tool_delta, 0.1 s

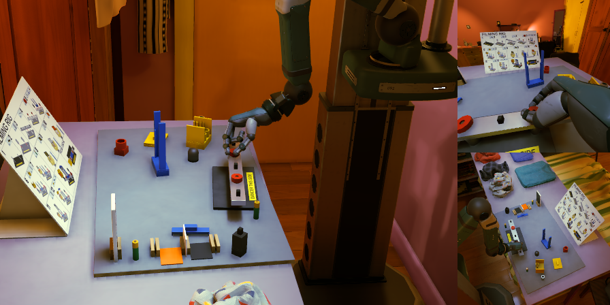R 40 797 1541, -29 73 -62, -91 0 42, 2, tips 24 36 122, 16 61 125, 6 45 63. Base. Camera 885, 2 46 89, 100 -4 0

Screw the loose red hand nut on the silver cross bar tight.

R497500498500500501498t492508498i502486495m500499501
